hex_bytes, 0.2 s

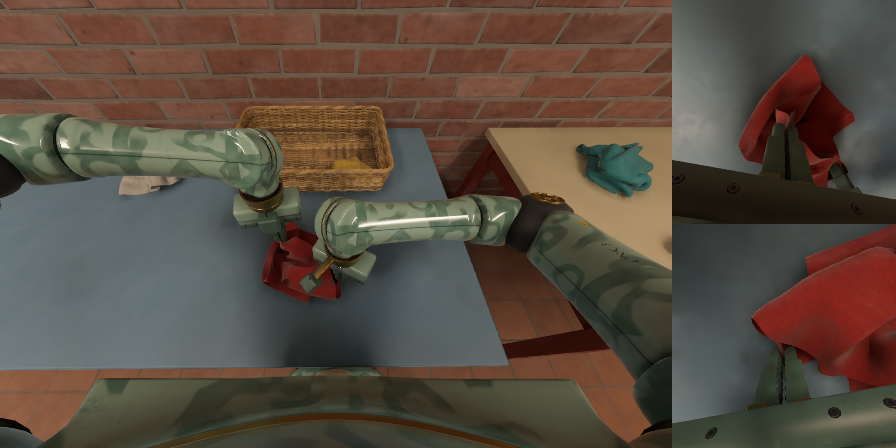R 14 485 185, 0 100 0, -88 0 48, 5. L -121 418 253, 0 100 0, 98 0 18, 2. Base. Head 0 56. Camera 498, 0 83 56, 100 0 0

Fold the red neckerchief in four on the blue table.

8008057FF808803800FFF800800800800800800FB8800800800800800
